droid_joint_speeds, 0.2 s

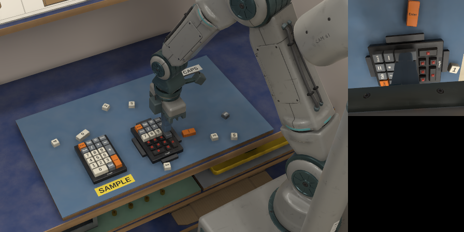R joints -18 27 -1 122 1 30 -71, 462 126 61, 1 0 -100, -100 4 -1, 0. Torso joints 516. Camera -366 642 1104, 58 -38 -72, -52 -85 3

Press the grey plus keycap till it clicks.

[0.00, 0.02, 0.00, 0.00, 0.00, -0.02, 0.00, 1.00, 0.000]
